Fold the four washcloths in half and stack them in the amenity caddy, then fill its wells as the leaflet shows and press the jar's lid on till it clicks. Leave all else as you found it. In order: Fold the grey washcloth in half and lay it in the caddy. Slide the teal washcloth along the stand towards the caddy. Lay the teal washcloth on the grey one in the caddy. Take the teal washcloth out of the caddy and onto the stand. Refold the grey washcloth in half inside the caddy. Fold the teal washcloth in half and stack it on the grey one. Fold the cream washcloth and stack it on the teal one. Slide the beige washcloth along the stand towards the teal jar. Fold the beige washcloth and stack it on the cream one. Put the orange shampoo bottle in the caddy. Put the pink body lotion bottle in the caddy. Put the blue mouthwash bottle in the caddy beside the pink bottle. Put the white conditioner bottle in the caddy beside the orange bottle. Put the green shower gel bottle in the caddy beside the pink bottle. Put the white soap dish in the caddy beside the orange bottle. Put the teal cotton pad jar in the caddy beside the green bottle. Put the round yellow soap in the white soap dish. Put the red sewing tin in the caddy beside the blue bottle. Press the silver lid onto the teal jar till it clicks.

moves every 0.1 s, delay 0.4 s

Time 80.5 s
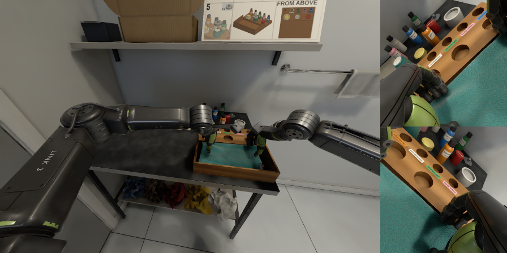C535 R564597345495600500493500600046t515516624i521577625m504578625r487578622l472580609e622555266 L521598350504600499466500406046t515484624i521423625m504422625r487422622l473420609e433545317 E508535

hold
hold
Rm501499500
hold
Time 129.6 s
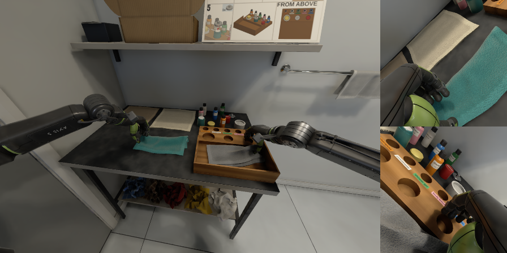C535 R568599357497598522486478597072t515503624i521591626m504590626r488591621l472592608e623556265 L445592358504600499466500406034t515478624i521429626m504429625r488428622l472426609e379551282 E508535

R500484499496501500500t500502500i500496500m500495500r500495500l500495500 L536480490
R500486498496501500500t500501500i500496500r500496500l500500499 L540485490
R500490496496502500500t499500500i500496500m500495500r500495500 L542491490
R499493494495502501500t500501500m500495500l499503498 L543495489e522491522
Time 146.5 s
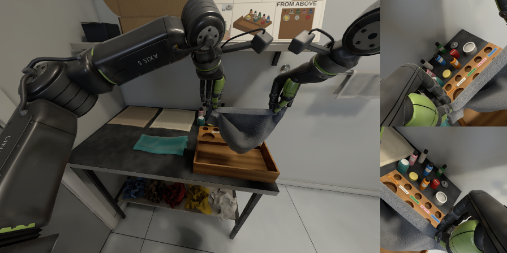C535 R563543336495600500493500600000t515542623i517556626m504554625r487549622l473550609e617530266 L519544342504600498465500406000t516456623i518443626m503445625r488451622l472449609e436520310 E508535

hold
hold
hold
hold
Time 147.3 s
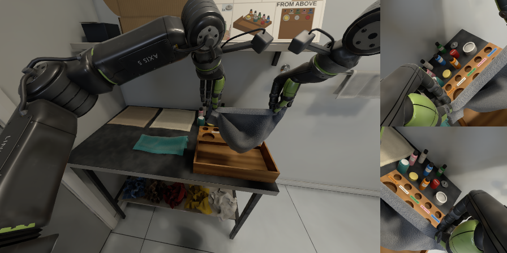C535 R563543336495600500493500600000t515542623i517556626m504554625r487549622l473550609e617530266 L519544342504600498465500406000t516456623i518443626m503445625r488451622l472449609e436520310 E508535

hold
hold
hold
R502499492e504499493 L502502493
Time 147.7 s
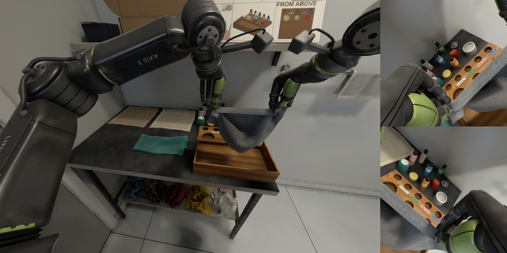C535 R563543336495600500493500600000t515542623i517556626m504554625r487549622l473550609e617530266 L519544342504600498465500406000t516456623i518443626m503445625r488451622l472449609e436520310 E508535

R506499485e508500487 L506505485
R510499477 L511508476
R511499472 L514510472
R512499471 L516513471
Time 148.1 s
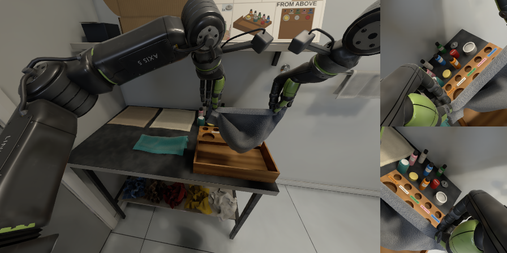C535 R563544335496600499493500600000t515542623i517556626m504554625r487549622l473550609e618530265 L520545341504600498465500406000t516456623i518443626m503445625r488451622l472449609e436520310 E508535

R512499472 L516515473
R512498473 L515516474
R512499474 L515516476
R512499474 L516517476
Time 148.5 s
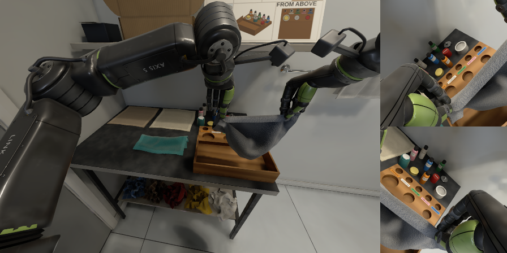C535 R568544325496600500493500600000t515542623i517556626m504554625r487549622l473550609e623532257 L526549331504600499466500406000t516456623i518443626m503445625r488451622l472449609e440520310 E508535

R512499475 L516518478
R513503475 L516522478
R514509475 L517524479
R514517476 L518526480
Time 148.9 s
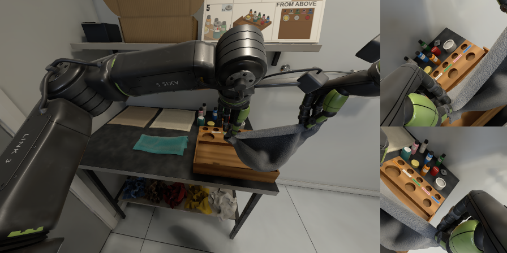C535 R574544314496600500493500600000t515542623i517556626m504554625r487549622l473550609e628536248 L533557320504600499466500406000t516456623i518443626m503445625r488451622l472449609e447520311 E508535

R513521479 L516524484
R507513487 L508515490
R501504495 L501505497
R498499500500500500500
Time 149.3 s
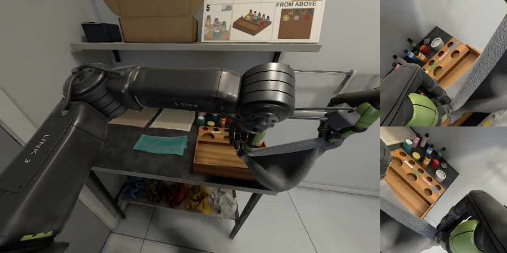C535 R580548304496600500493500600000t515542623i517556626m504554626r487549622l473550609e631542237 L541567312504600499465500406000t516456623i518443626m503445625r488451622l472449609e456522311 E508535

hold
hold
hold
hold
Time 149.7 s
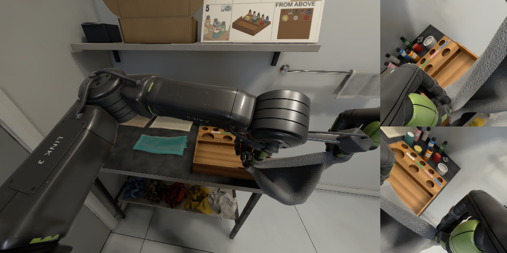C535 R582552300496600500493500600000t515542623i517556626m504554626r487549622l473550609e632545232 L544571309504600498465500406000t516456623i518443626m503445625r488451622l472449609e459523311 E508535

hold
hold
hold
hold
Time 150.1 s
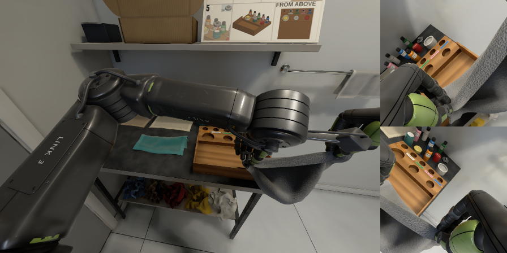C535 R582552301496600500493500600000t515542623i517556626m504554626r487549622l473550609e632545232 L544571309504600498465500406000t516457623i518443626m503445625r488451622l472449609e459523311 E508535

hold
hold
hold
hold
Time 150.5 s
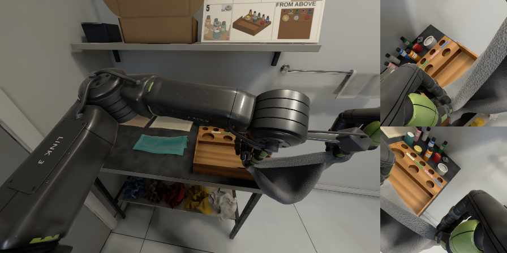C535 R582552301496600500493500600000t515542623i517556626m504554625r487549622l473550609e632545232 L544571309504600498465500406000t516457623i518443626m503445625r488451622l472449609e459523311 E508535

hold
hold
R501501502 L499502501
R502504507 L498505505
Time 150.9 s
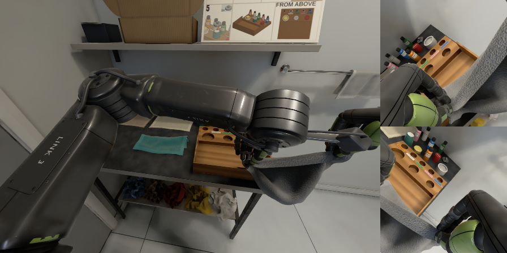C535 R582552301496600500493500600000t515542623i517556626m504554626r487549622l473550609e632545232 L544571309504600498465500406000t516457623i518443626m503445625r488451622l472449609e459523311 E508535

R501505518 L496505514
R498503528 L494503523
R495502537e495490524 L492502530500499500500
R494502542 L491502534
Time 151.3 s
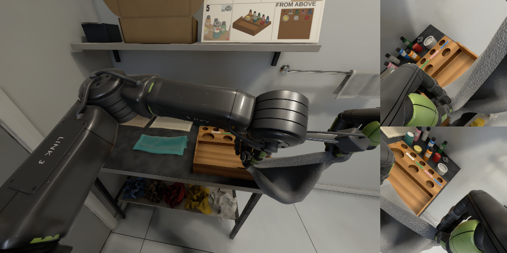C535 R583553302496600500493500600000t515542623i517556626m504554626r487549622l473550609e632545232 L544572310504600499465500406000t516456623i518443626m503445625r488451622l472449609e459524312 E508535

R494501543 L491501536
R493503542 L491502535
R493504538 L490504532
R492506534 L490506530
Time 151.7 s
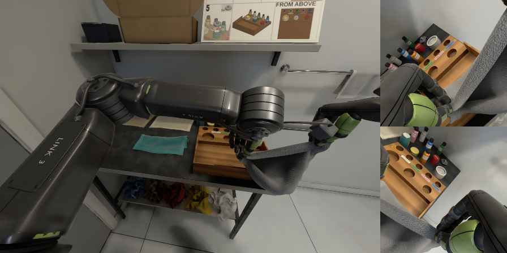C535 R581555317495600499493500600000t515542623i517556626m504554625r487549622l473550609e630541242 L541573322504600499466500406000t516456623i518443626m503445625r488451622l472449609e454527313 E508535

R489510531 L488509528
R488512527 L488511525
R492508517 L491508515
hold
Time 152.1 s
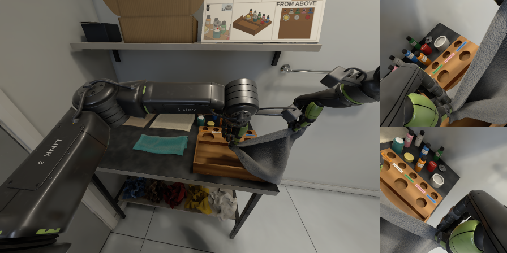C535 R578557333495600499493501600000t515542623i517556626m504554625r487549622l473550609e626540255 L538575336504600498466500406000t516457623i518443626m503445625r488451622l472449609e449530315 E508535

hold
L499498499
hold
hold
